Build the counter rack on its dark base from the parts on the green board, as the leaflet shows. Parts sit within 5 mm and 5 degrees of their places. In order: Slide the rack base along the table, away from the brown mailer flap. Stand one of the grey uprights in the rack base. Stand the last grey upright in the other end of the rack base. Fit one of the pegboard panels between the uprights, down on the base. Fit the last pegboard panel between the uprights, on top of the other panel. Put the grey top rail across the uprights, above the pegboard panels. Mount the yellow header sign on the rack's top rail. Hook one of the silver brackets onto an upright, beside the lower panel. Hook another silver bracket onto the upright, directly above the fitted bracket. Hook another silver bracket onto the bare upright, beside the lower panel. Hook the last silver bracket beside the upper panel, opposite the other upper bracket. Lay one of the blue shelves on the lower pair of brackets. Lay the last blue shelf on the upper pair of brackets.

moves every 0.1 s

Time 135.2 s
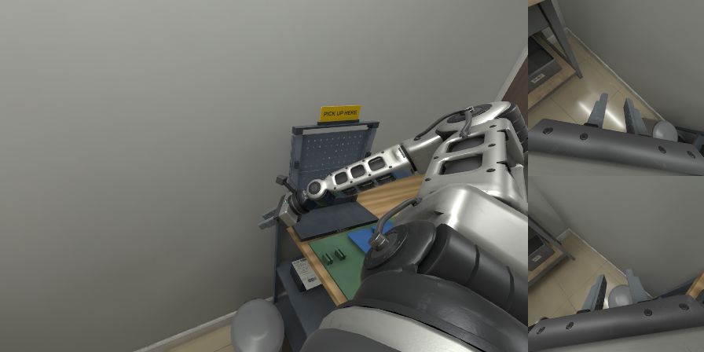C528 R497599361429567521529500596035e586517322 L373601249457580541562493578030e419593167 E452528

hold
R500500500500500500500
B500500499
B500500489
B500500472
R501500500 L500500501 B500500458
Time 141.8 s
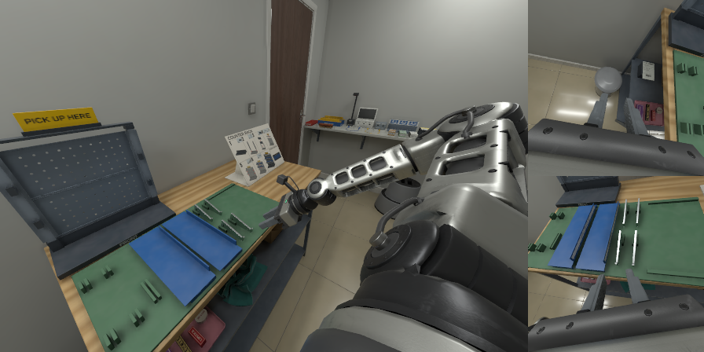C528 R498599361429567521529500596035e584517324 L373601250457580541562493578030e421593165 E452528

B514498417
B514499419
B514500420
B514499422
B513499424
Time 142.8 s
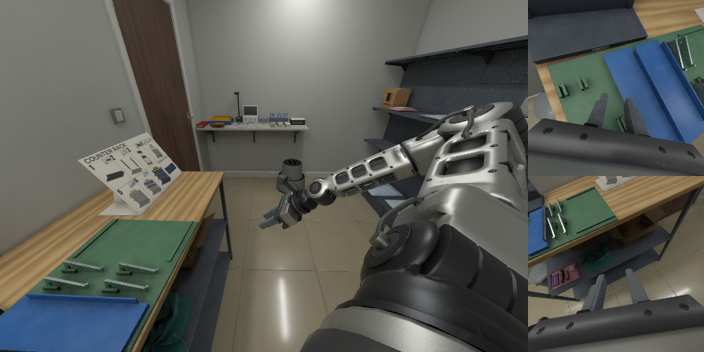C528 R498599361429567521529500596035e585517323 L373601250457580541562493578030e420593165 E452528

B510499444
B509499447
L500500500 B508500451
L500500499 B508500456
R499500500 B507500461
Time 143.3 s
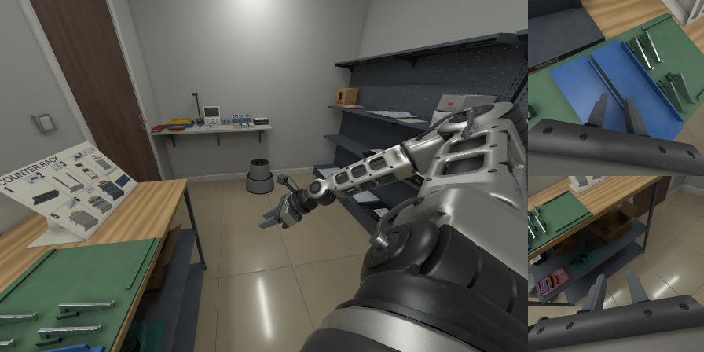C528 R498599361429567521529500596035e587517322 L373601249457580541562493578030e419593168 E452528

B506500465
B505500469
R500500499 B505500474
B504500480
R499500500 B503500485
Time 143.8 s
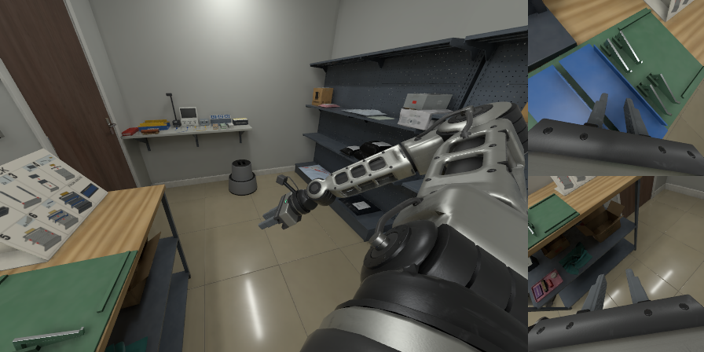C528 R498599361429567521529500596035e586517322 L373601249457580541562493578030e419593167 E452528

L500500499 B501500489
B501500494
L500500499
hold
hold
hold
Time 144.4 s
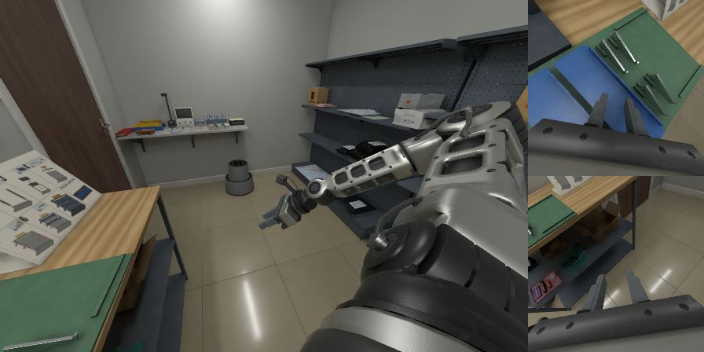C528 R497599361429567521529500596035e586517322 L373601249457580542562492578030e419593167 E452528

hold
E501500
E514501
E538501
E569502
E600502
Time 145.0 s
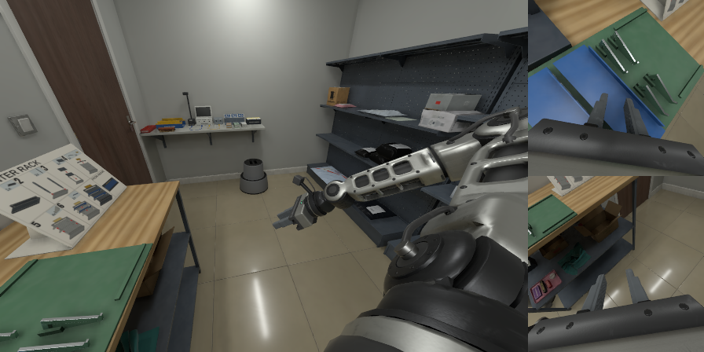C528 R515599360432567530541500591035e598517310 L377601266463580547571493570030e411593179 E460528

E626503
E644503
E654504
E655504
E647504
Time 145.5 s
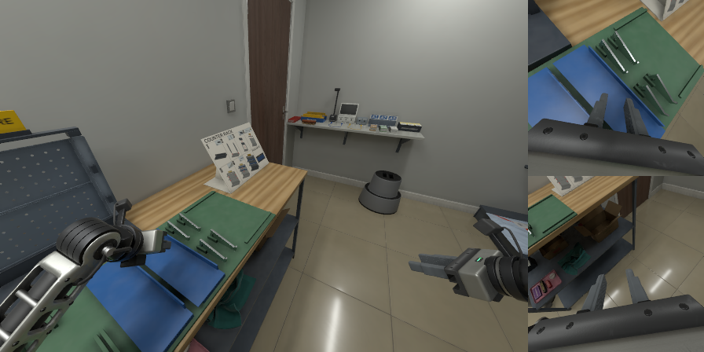C529 R594598322466567566589500546035e628517231 L427601334500580560599493510030e400592245 E498529

E629503
E603502
E571501
hold
hold
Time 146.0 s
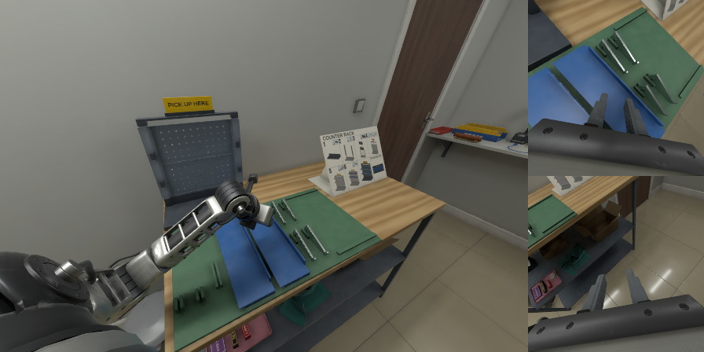C530 R631598250511567574599500486035e605516156 L503601357535580549586492450030e428592300 E534530

hold
hold
hold
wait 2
L507500499498495502500
L516500497497490505500e527499516
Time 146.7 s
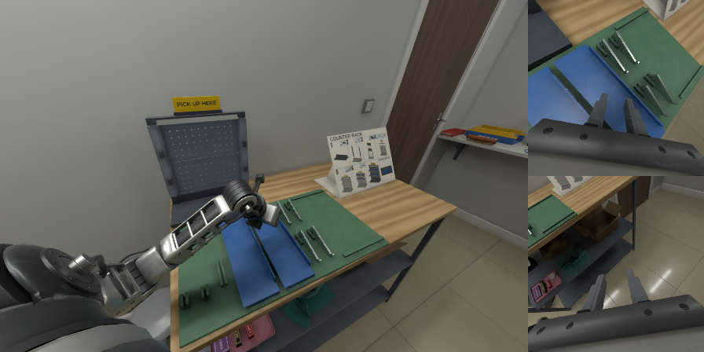C530 R631598247512567573599500484035e604516154 L505601357535580548586493450030e432592302 E535530

L526500495496484507500e540493525
L533501494496478508500e551489528
L540502493499475507500e554480531
L543504491503475506500e552471531
L542506491508475503500e550467526
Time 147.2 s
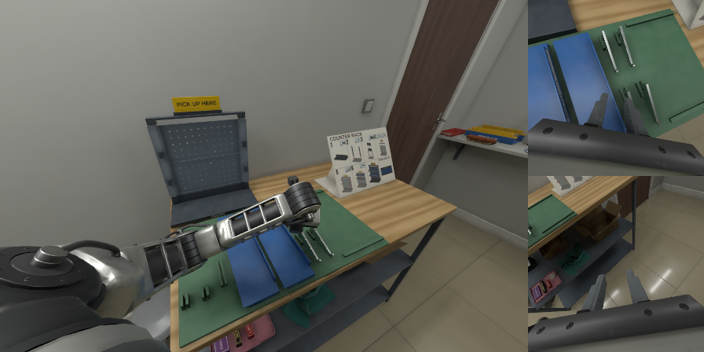C530 R631598247512567573599500484035e604516154 L525602353502585553599504489030e457584317 E535530

L540508492512476501500e551469517
L537509492513477500500e553473507
L534508492514479500500e553478497
L528506493513483500500e547483490
L523505494510486500500e539488486
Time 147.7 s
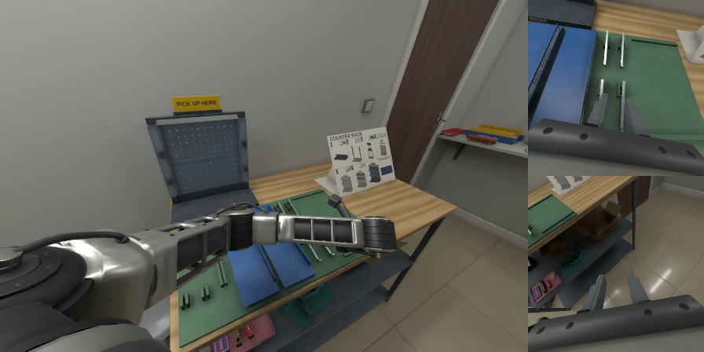C530 R631598247512567573599500484035e604516154 L544606349476569568595503531030e486570320 E535530

L516504496507490499500e528492488
L510502497505494499500e518494492
L504501499502497500500
hold
hold
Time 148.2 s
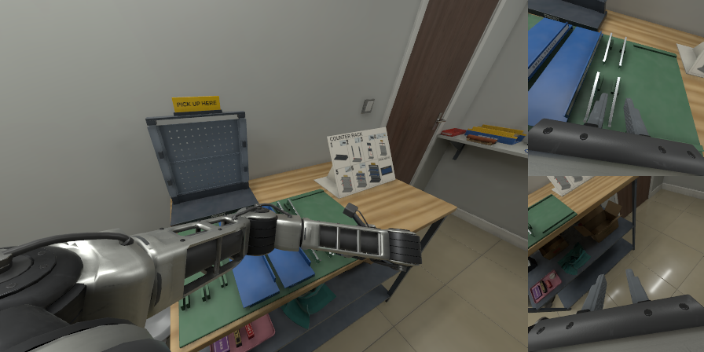C530 R631598247512567573599500484035e604516154 L549607348468564570591500542030e495567316 E535530

hold
hold
L500503501501502497500
L499507502502503494500e490502506
L497517507e491498507
L496525512e497495505
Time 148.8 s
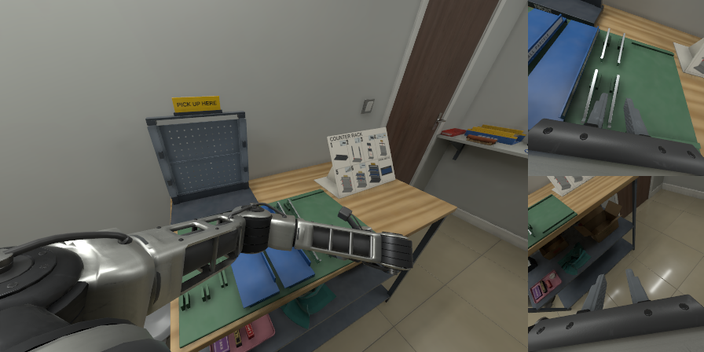C530 R631598247512567573599500484035e604516154 L549611349474564572592494539030e492567318 E535530

L495526514e499496503
L496523512e500497501
L497518510e501498501
L498513507e501499500
L499507504
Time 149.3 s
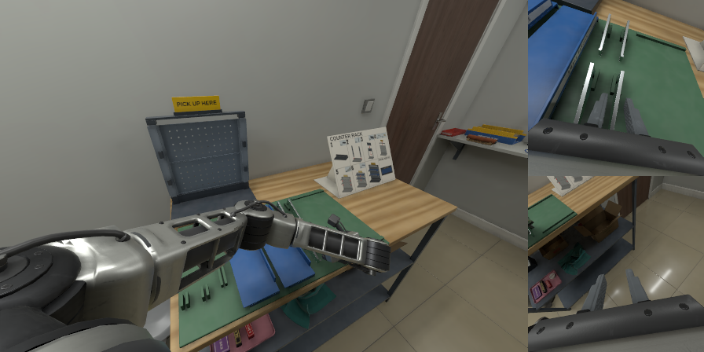C530 R631598247512567573599500484035e604516154 L547621355473564572592494539030e492566318 E535530

hold
hold
hold
L500500500500500500470
hold
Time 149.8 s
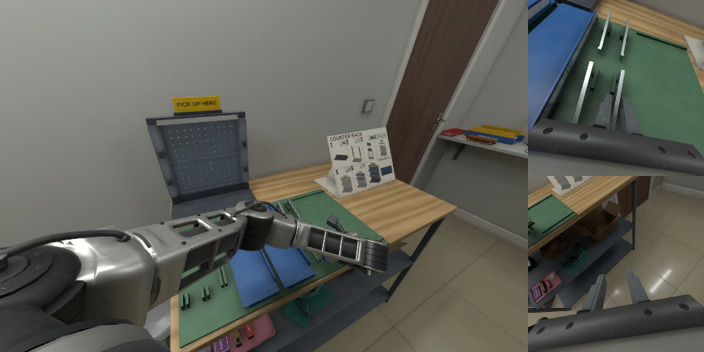C530 R631598247512567573599500484035e604516154 L546623356473564572592495539006e492566318 E535530

hold
hold
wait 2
L502487500e500489506
L502474500e500476512
L501465501e500467515
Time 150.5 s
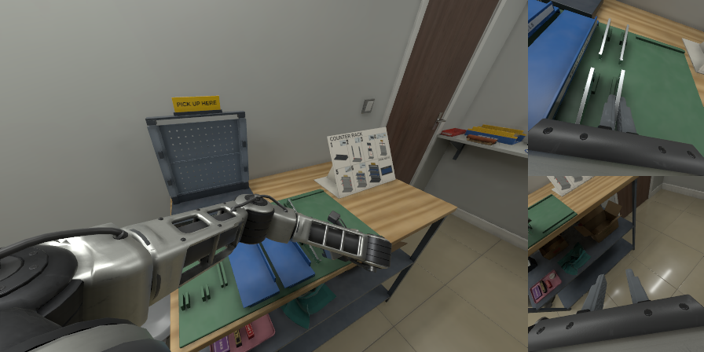C530 R631598247512567573599500484035e604516154 L547617355473565572592495539006e492561321 E535530

L498463502e497463515
L492470508497500500500e491466515
L486480516494500500500e483473515
L477486526490500500500
L469488534488501499500
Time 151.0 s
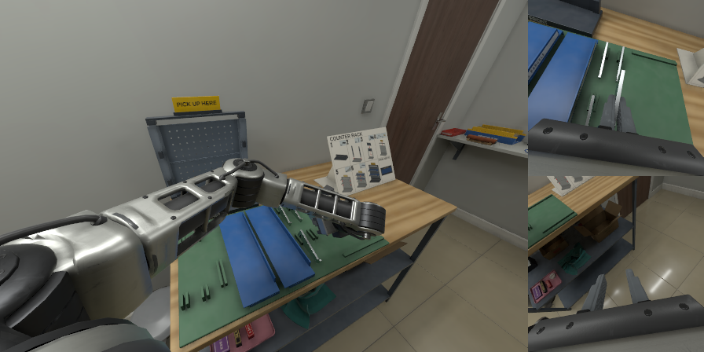C530 R631598247512567573599500484035e604516154 L540603362474570566592497539006e485546329 E535530

L464487538489501499500
L462484538491500499500
L461482538493500499500
L460481538496500499500
L459480536498500499500
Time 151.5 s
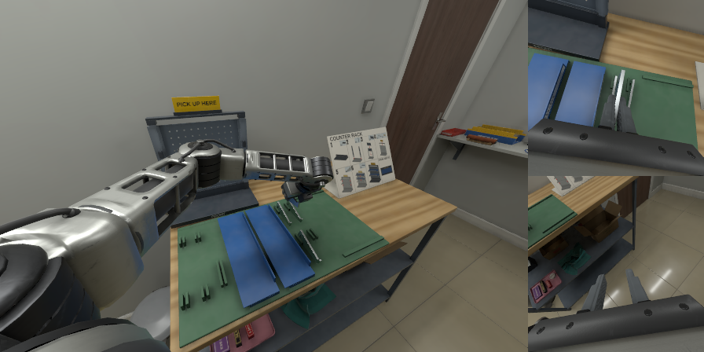C530 R631598247512567573599500484035e604516154 L522596381476580555593501538006e463539336 E535530

L459479535498500499500
L459479534498500499500
L458478534499500499500
L459478532499500498500
L461480530498500498500
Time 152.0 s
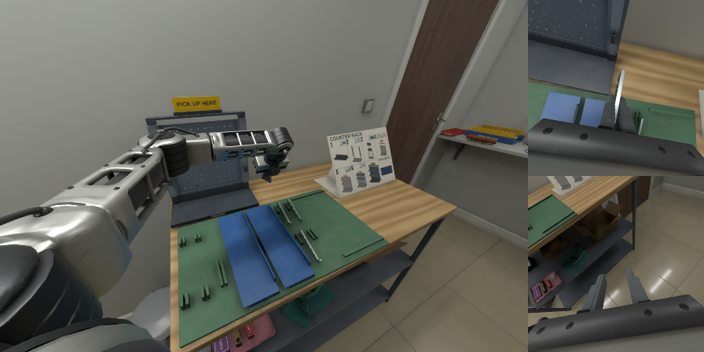C530 R631598247512567573599500484035e604516154 L496583401479583552593500538006e446534336 E535530

L468487528
L475494528500500499500
L481502530
L485507531
L491507525
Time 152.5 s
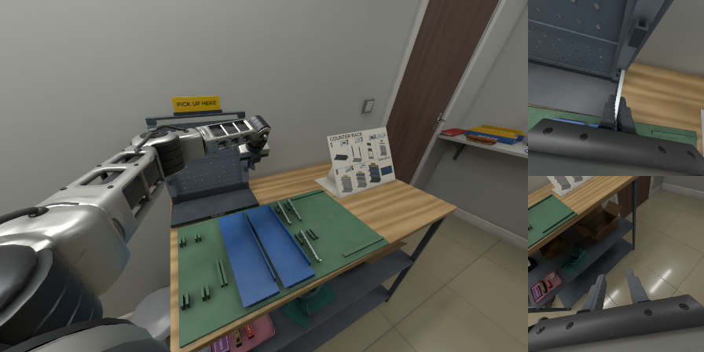C530 R631598247512567573599500484035e604516154 L483581418481584550593499538006e446534336 E535530

L495505516
L498503507
L500501502
hold
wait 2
L500500500
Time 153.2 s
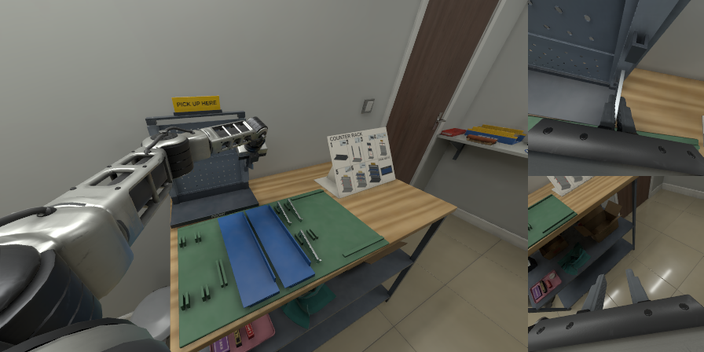C530 R631598247512567573599500484035e604516154 L481582422480584551593499538006e449535336 E535530

L500501500500500501500
L500502501
L499503501
L499503501
L499502501
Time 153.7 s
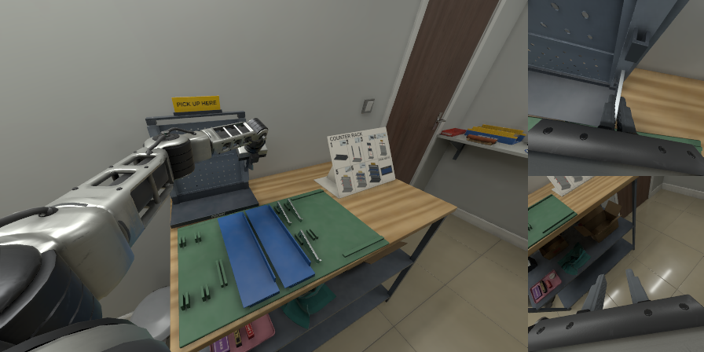C530 R631598247512567573599500484035e604516154 L481584422480584551593500538006e450535336 E535530

L500502501
L500503501
L500504500
L500505500
L500505500
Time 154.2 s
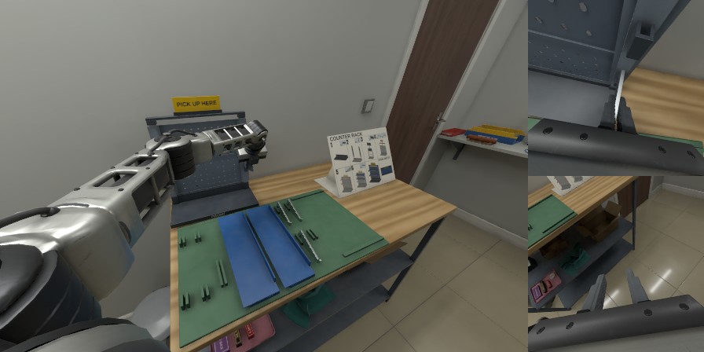C530 R631598247512567573599500484035e604516154 L481585423480584551593500538006e451536336 E535530

L500505500
L501506500
L501506500
L501505500
L500505500
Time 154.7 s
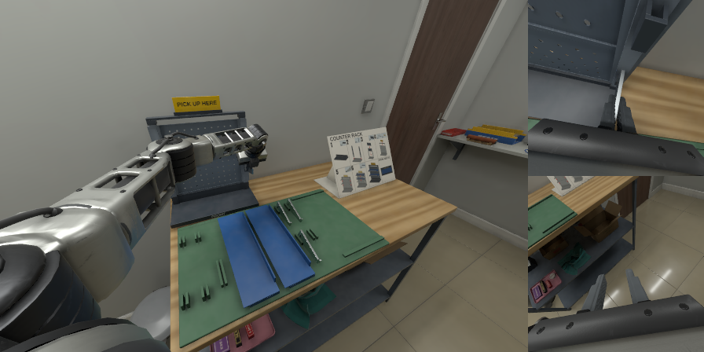C530 R631598247512567573599500484035e604516154 L481588423479584551593500538006e451537336 E535530

L500506500
L500506500
L501504500
L501504500
hold
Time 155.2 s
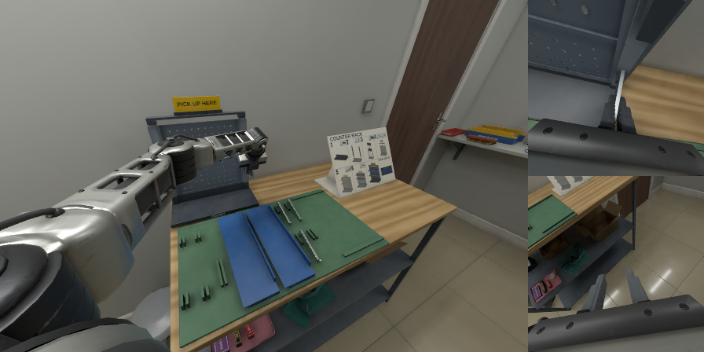C530 R631598247512567573599500484035e604516154 L481591423479584551593500538006e451539336 E535530

hold
L500501500
hold
hold
hold
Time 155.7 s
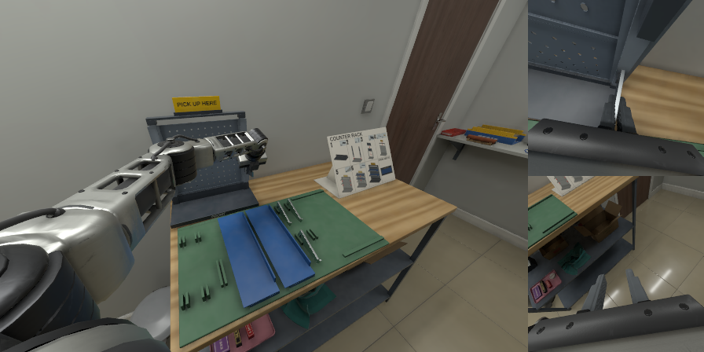C530 R631598247512567573599500484035e604516154 L481591423479584551593500538006e451539336 E535530

hold
hold
hold
hold
L500501500499500500522
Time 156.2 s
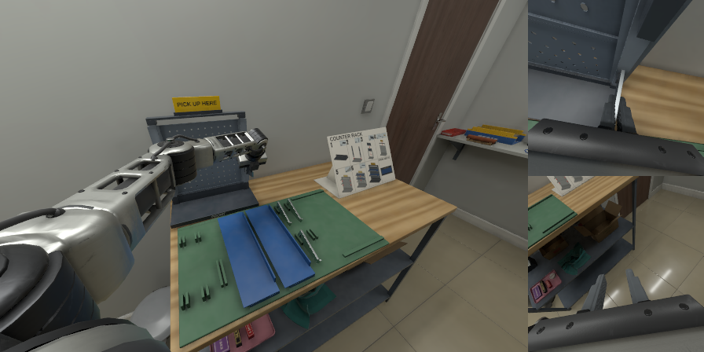C530 R631598247512567573599500484035e604516154 L481591423479584551593500538008e451539336 E535530

hold
hold
hold
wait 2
L501497500
L502485497
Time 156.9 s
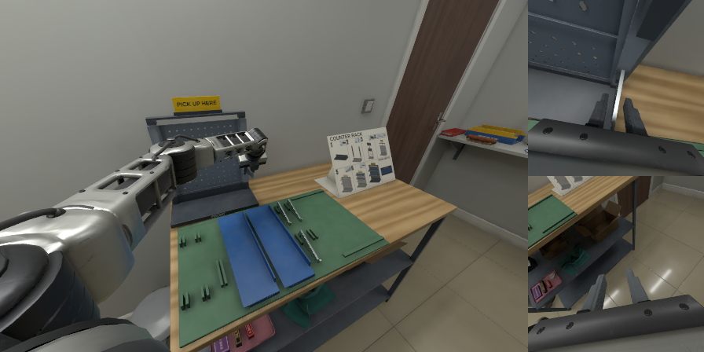C530 R631598247512567573599500484035e604516154 L481591422479584550593500538028e451539336 E535530

L503472493
L503465490
L506468488
L512479483501500500500
L518492477501500501500
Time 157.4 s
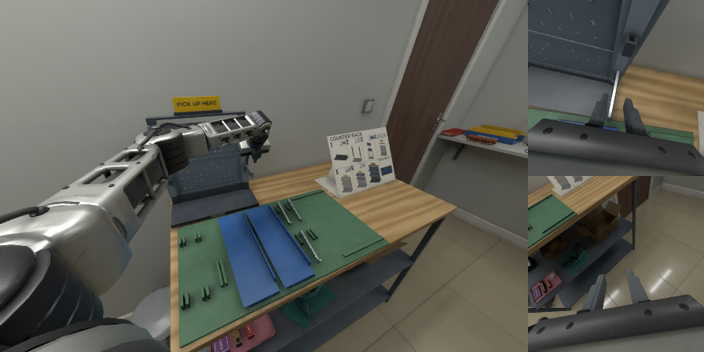C530 R631598247512567573599500484035e604516154 L485576416480584551593500538028e447532336 E535530

L527502467502499502500
L535509459502499502500
L538513454502499502500
L537515453503499502500e515504501
L535518454503499502500e519505501
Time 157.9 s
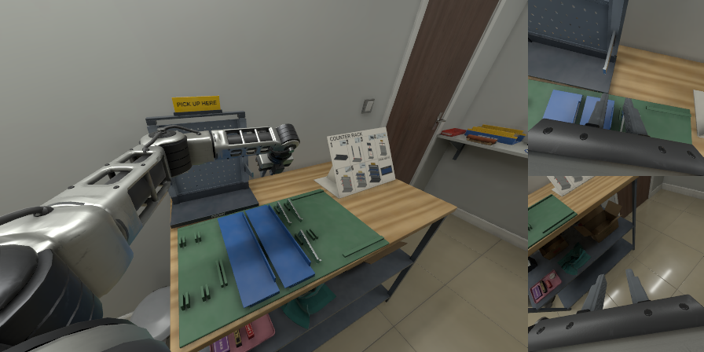C530 R631598247512567573599500484035e604516154 L501580397476581554592501539028e450534336 E535530

L534521454503499503500e526506501
Re500500500 L534523453503499503500e530510499
L533523453503499503500
L531524454504498503500
L531525454505499503500e540515492
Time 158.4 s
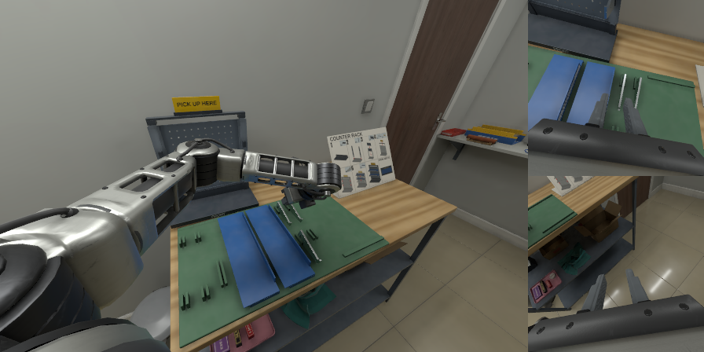C530 R631598247512567573599500484035e604516154 L521593369470575559591504541028e466540335 E535530

L531525453506500502500e542502490
L529524455507500501500e544496487
L525520461507500500500e543498484
L520517468506501500500e535503484
L514513477504501500500e522507488
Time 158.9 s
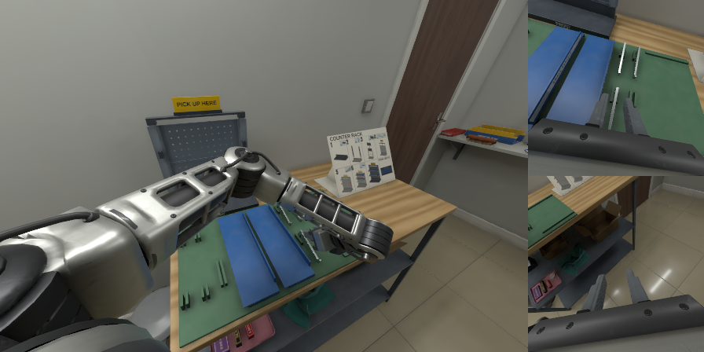C530 R631598247512567573599500484035e604516154 L536605347469566569591500541028e489541328 E535530

L509508485502500500500
L504503493
hold
hold
hold
hold
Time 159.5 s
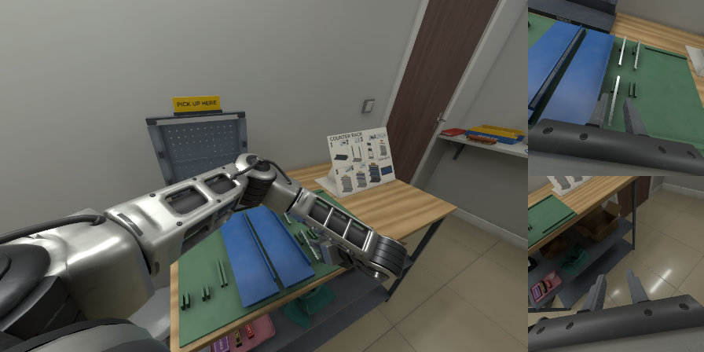C530 R631598247512567573599500484035e604516154 L538607342469564570591500541028e493543326 E535530

L499503502501501497496
L497508504503502495500
L495517509
L496525513
L496527514
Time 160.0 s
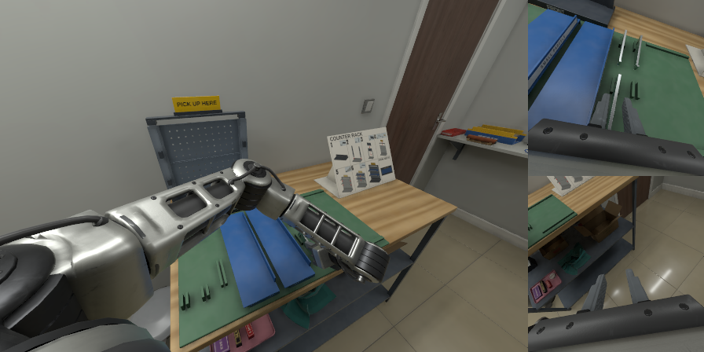C530 R631598247512567573599500484035e604516154 L537614346473564572592494539024e490546327 E535530

L496523512
L497518509
L498513507
L499507503
hold
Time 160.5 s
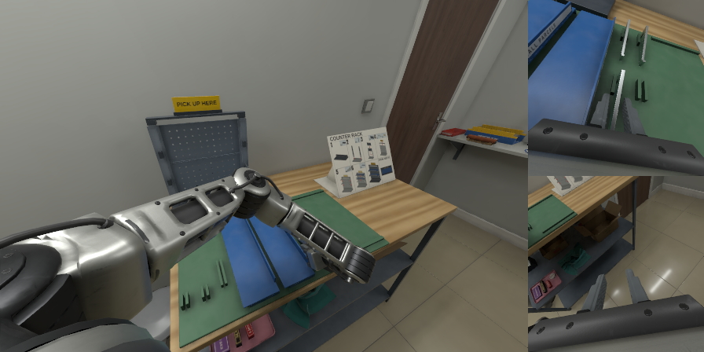C530 R631598247512567573599500484035e604516154 L535623351473564572592495539024e489551326 E535530

hold
L500500500500500499476
hold
hold
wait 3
L501485501
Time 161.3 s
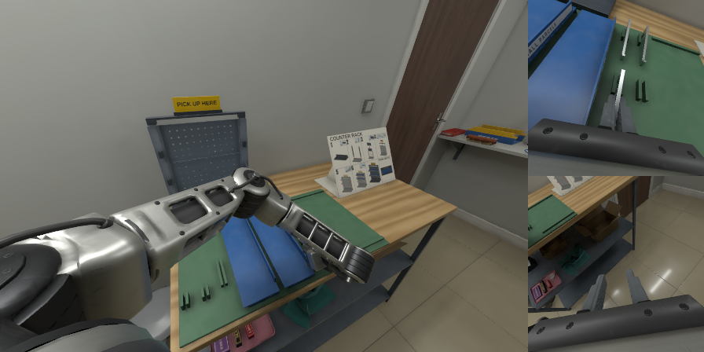C530 R631598247512567573599500484035e604516154 L535623351473564572592494540006e489551326 E535530

L501471501500501500500
L500461502
L497460504499500501500
L491463513497499500500
L483469523494500500500
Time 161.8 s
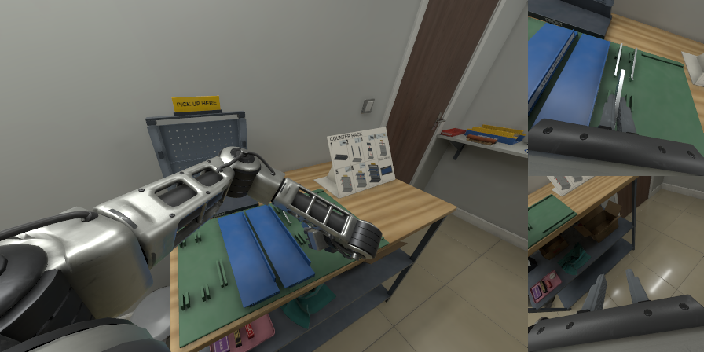C530 R631598247512567573599500484035e604516154 L533604353474566571592495539006e483540331 E535530

L476470532492500500500
L472469538491500499500
L470467540492500499500e460477508
L470465540494500499500e463476504
L470464538495500499500e466480501
